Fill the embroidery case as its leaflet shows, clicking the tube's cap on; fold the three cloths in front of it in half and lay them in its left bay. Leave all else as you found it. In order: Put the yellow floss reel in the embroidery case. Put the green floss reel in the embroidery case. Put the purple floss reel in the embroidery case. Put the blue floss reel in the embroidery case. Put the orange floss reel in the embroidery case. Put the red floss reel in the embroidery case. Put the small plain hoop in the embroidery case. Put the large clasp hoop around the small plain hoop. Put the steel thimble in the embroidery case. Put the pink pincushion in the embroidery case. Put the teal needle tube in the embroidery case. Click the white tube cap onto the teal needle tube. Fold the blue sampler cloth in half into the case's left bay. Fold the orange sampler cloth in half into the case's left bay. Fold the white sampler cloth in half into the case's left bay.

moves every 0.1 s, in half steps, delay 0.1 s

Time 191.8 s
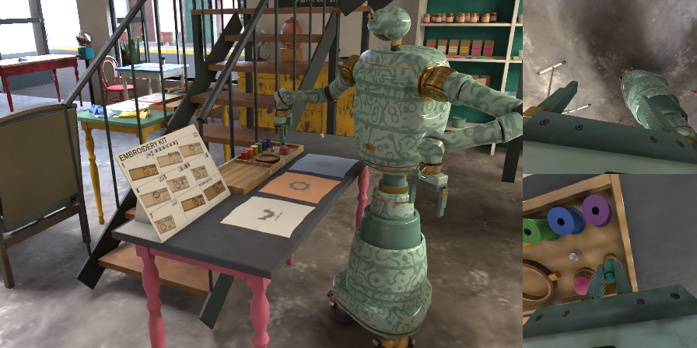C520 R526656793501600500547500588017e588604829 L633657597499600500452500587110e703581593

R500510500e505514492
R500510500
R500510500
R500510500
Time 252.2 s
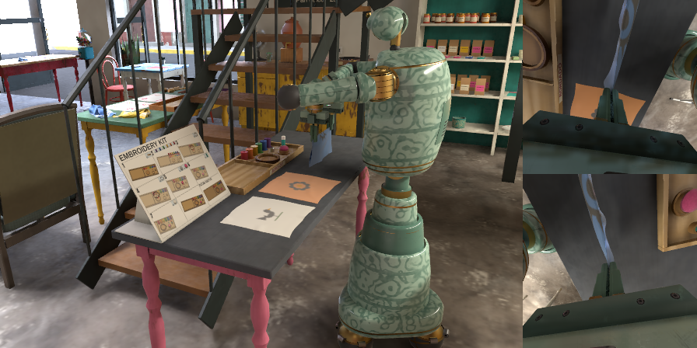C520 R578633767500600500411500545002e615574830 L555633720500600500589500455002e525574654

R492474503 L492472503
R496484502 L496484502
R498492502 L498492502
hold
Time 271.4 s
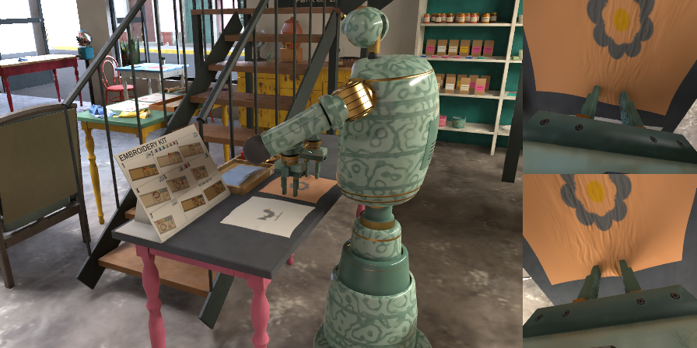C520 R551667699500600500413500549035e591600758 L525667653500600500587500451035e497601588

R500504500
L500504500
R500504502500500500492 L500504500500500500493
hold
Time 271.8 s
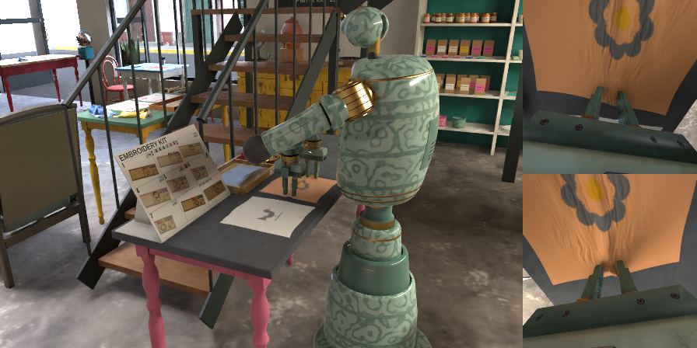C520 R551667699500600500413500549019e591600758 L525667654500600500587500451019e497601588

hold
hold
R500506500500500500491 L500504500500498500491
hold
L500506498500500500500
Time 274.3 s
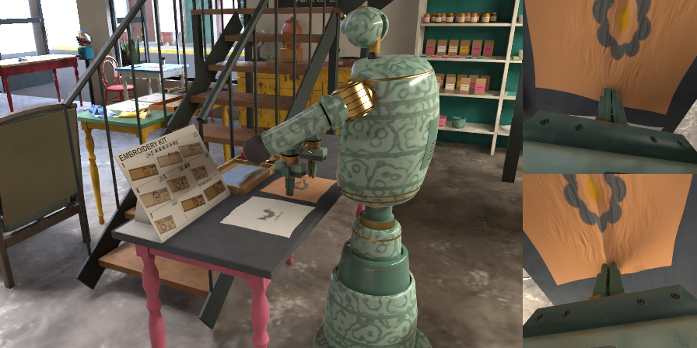C520 R551667699500600500413500549002e591600759 L525667654500600500587500451001e497601588

hold
R500504502
hold
hold
hold
R500506500 L500506500
hold
hold
R500504502 L500504500
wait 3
R500506500
hold
L498506500
R500504502
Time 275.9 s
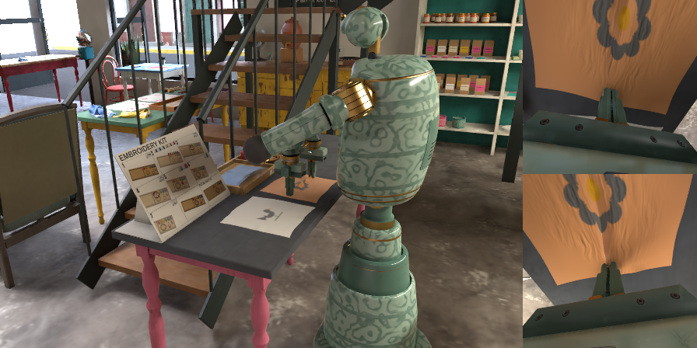C520 R551667699500600500413500549002e591600758 L525667654500600500587500451001e497601588

hold
L500504500
hold
R500506500
hold
hold
R500504502
hold
L500506500
hold
L498504500
R500506500
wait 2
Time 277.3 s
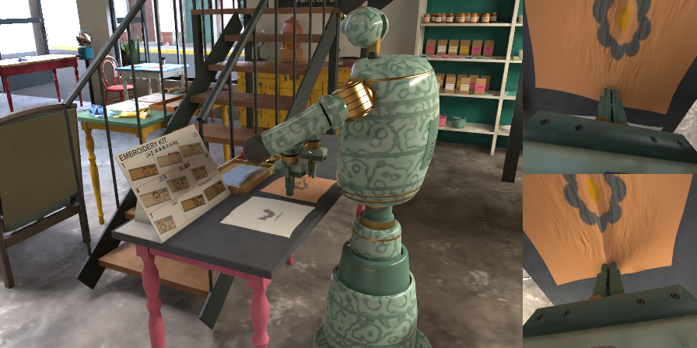C520 R551667699500600500413500549002e591600758 L525667654500600500587500451001e497601588

R500504502 L500506500
hold
L500504500
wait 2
L498496500
L498488500500500500540
L498488502500500500540
L498492504500500498540
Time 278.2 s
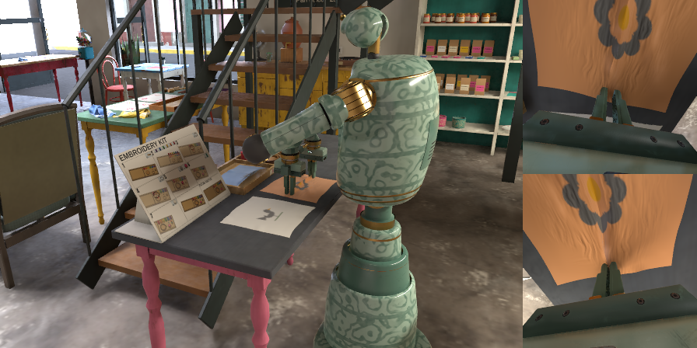C520 R551667699500600500413500549002e591600759 L525665654500600500587500451026e496601588

L500500504
L500504502
L500508500
L500508500
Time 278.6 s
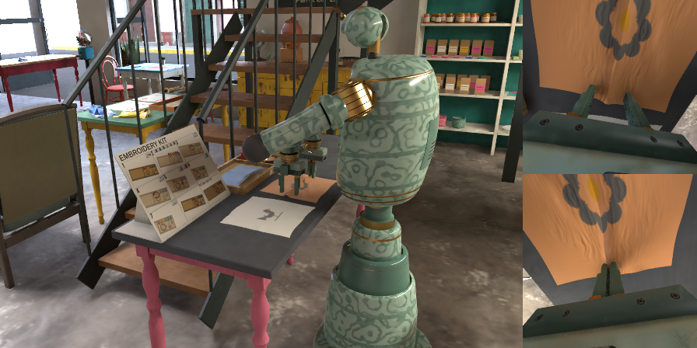C520 R551667699500600500413500549002e591600759 L525665654501600500587500451051e496600588

L500506500
hold
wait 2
L500500500
L500504500
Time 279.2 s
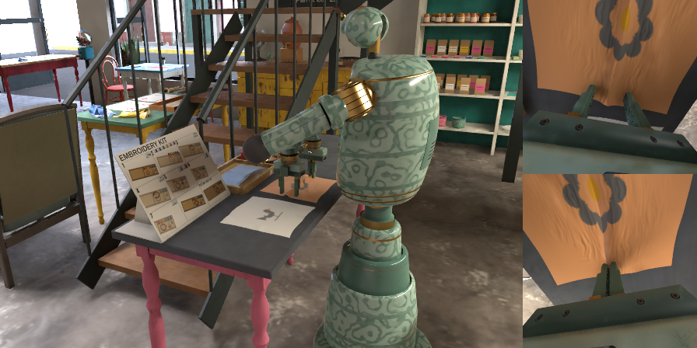C520 R551667699500600500413500549002e591600759 L525667654501600500587500451051e497601588

L500506500
L500506500
L500508500
L500506500
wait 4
L500504500500500500494
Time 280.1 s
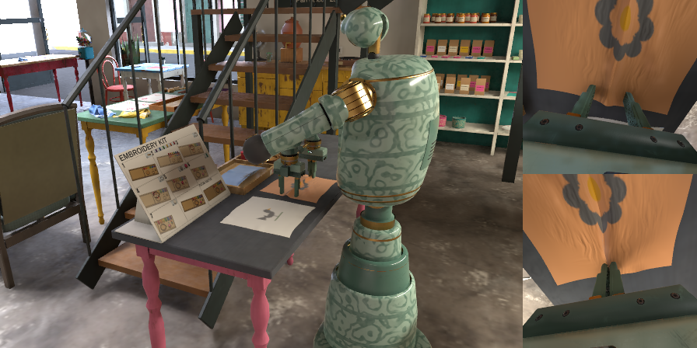C520 R551667699500600500413500549002e591600759 L525667654500600500587500451051e497601588

hold
L500506500
hold
L500506500500500500494
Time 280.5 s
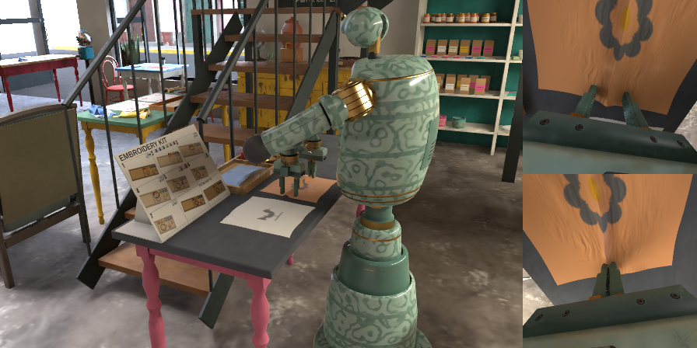C520 R551667699500600500413500549002e591600759 L525667654500600500587500451046e497601588

hold
hold
L500504500
L500504500500500500494
L500506500
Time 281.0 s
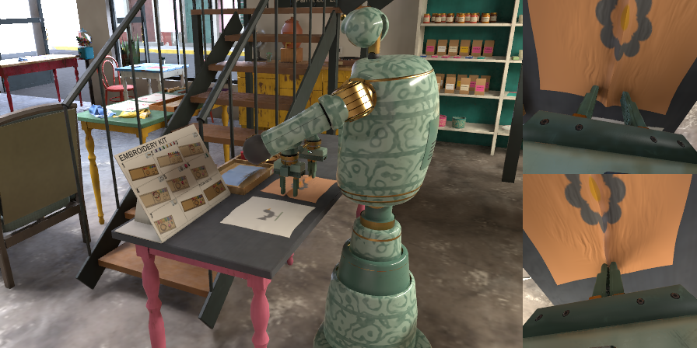C520 R551667699500600500413500549002e591600759 L525667654500600500587500451036e497601588

hold
hold
L500506500500500500495
hold
L500504500
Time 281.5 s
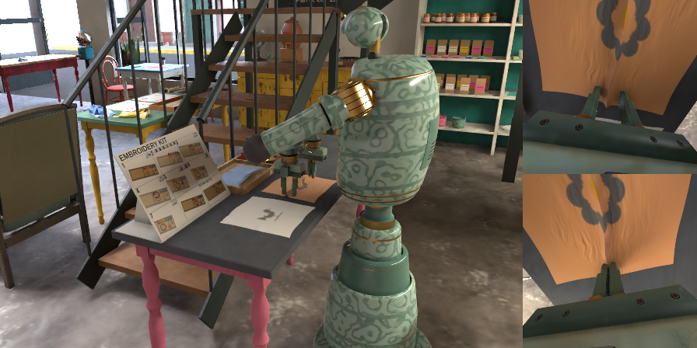C520 R551667699500600500413500549002e591600759 L525667654500600500587500451032e497601588

hold
L500506500500500500494
hold
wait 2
L500504500500500500494
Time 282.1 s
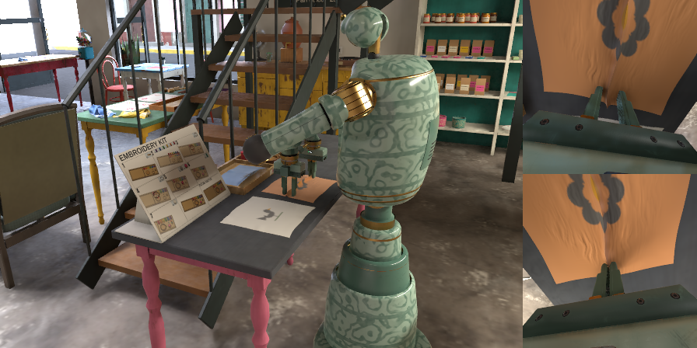C520 R551667699500600500413500549002e591600759 L525667654500600500587500451027e497601588

hold
L500506500
hold
L500506500500500500494
hold
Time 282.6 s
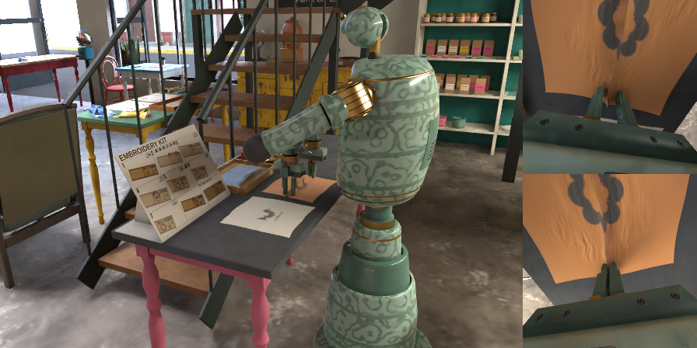C520 R551667699500600500413500549002e591600759 L525667654500600500587500451017e497601588

hold
hold
L500504500500500500494
hold
L500506500
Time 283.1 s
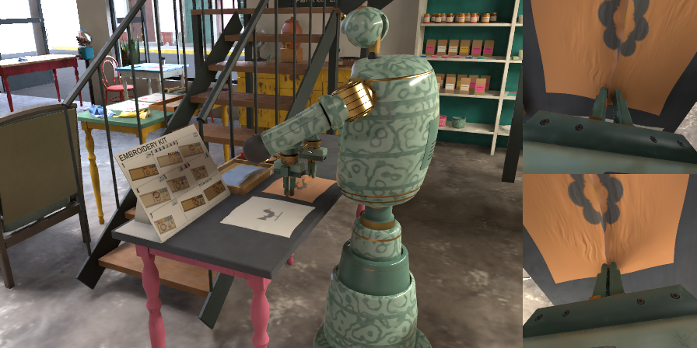C520 R551667699500600500413500549002e591600759 L525667654500600500587500451012e497601588

hold
R500500500 L500500500
hold
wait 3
R500500500500500500509 L500500500500500500494
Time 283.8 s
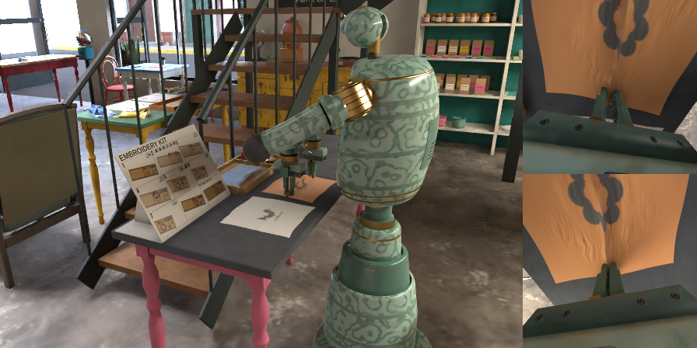C520 R551667699500600500413500549002e591600759 L525667654500600500587500451011e497601588

L500500500500500500494
L500500500500500500494
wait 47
R500500500500500500494
R500500500500500500494
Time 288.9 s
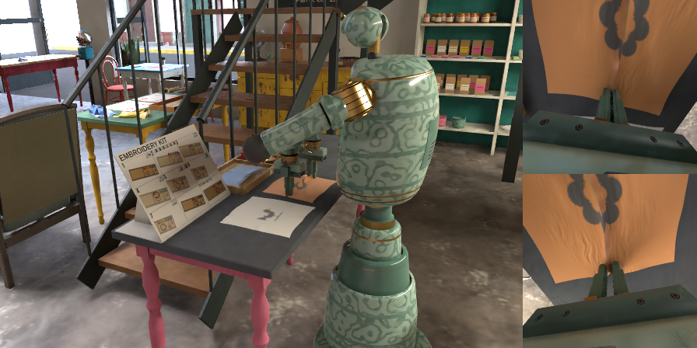C520 R551667699500600500413500549011e591600758 L525667654500600500587500451002e497601589

R500500500500500500495
hold
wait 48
R500488500 L500488500
R500476500 L500476500
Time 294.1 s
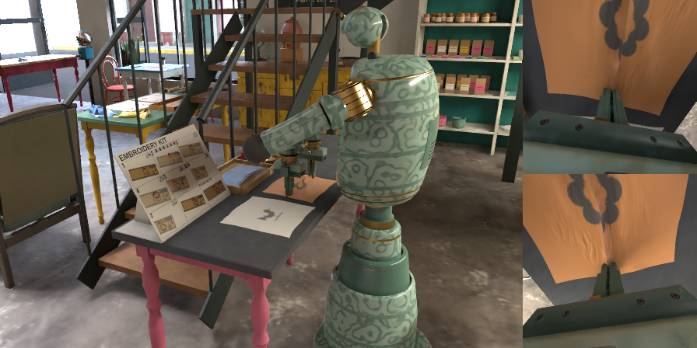C520 R551667699500600500413500549002e591600759 L525667654500600500587500451002e497601589

R500462500 L500462500
R500452498 L502452500
R500448498 L502448500
R500448498 L500448500
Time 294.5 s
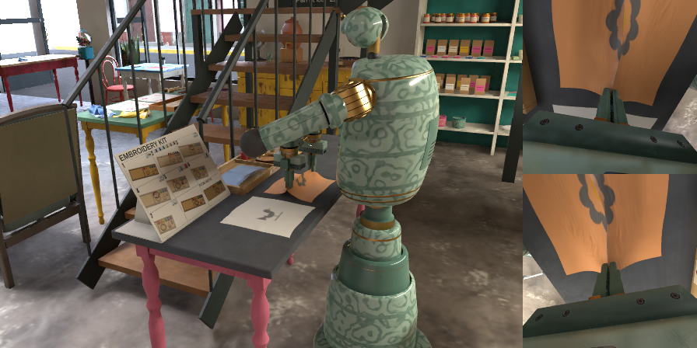C520 R551658699500600500413500549002e590595760 L525658654500600500587500451002e494596589

R500448500 L500448500
R498448500 L498448500
R494450502 L496450502
R490450503 L492450503
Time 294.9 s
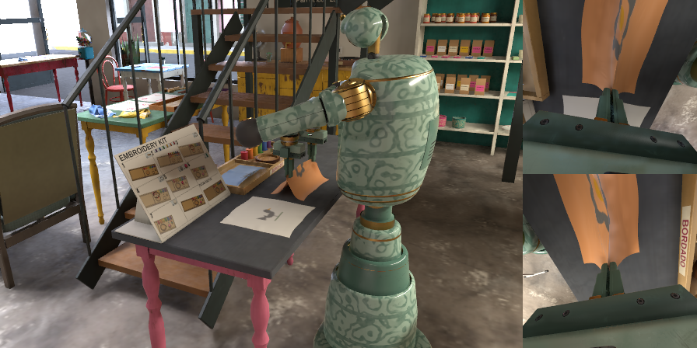C520 R551647699500600500413500549002e587588762 L525647654500600500587500451002e491589590

R484452505500498500500 L488452505500498502500
R477454506500498502500 L484454505502496502500
R473456508500496502500 L482458505502496502500
R471458510502496502500 L478458504
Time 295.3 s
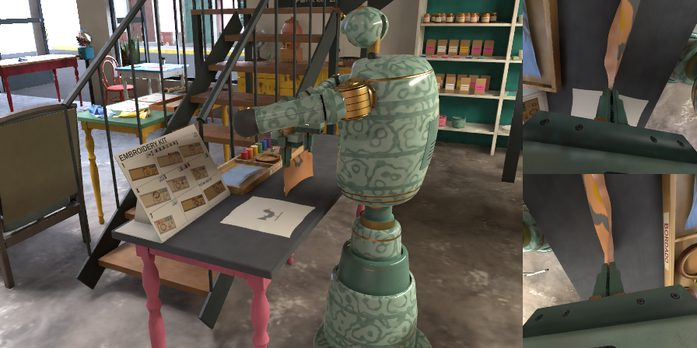C520 R547638700499600500412499548002e585581763 L522637655499600501588502452002e489581591

R469458510502496502500 L477458506500498502500e496476498
R471460510 L477460506502496502500
R477468508500498502500 L482468505
R484476505 L488476503500498502500
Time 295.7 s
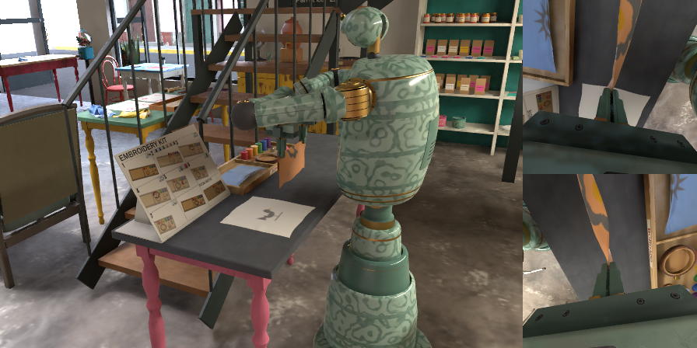C520 R540629702498600501411498546002e582575762 L517629656497600502589503454002e489575590

R490486503502498502500 L494486502
R496492502 L496492502
hold
hold
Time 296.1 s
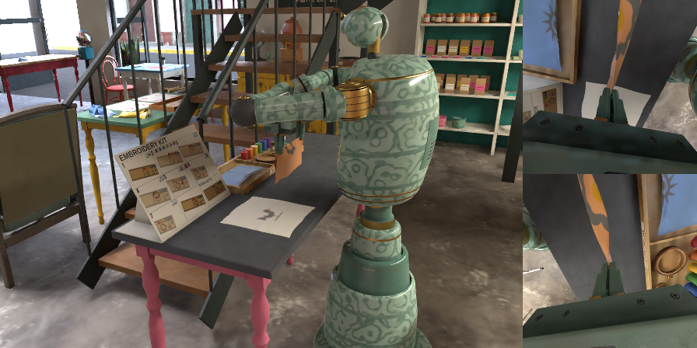C520 R538626703497600502411496545002e581572762 L515626657497600501589504455002e488572590

R500500500
hold
hold
hold
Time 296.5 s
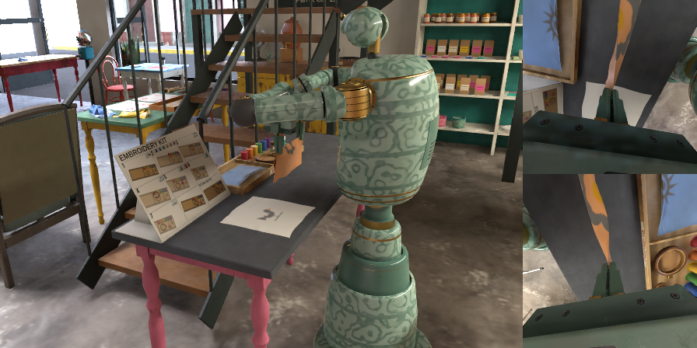C520 R538627703497600502411496545002e581572762 L515626657497600501589504455002e488572590

hold
hold
hold
hold
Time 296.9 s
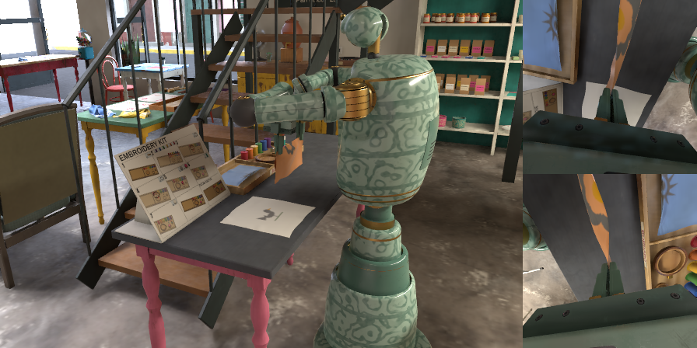C520 R538627703497600502411496545002e581572762 L515626657497600501589504455002e488572590

R485500507500500502500 L486500505502500502500
R467500513502500504500 L467500513504500504500
R448500522503500508500e491512493 L448500522505498508500
R438500527505500510500e489518491 L436500525505500510500
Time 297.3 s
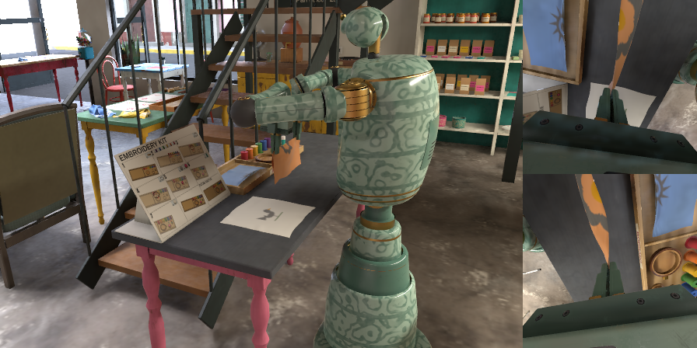C520 R534627705495600502411494545002e581573762 L511626659495600503589506455002e488572589

R432500529507500511500 L432500527505500512500
R430500528507500513500 L432500529505500512500
R430500528507500513500 L432500529505500510500
R431500531505500512500 L430500528507500511500
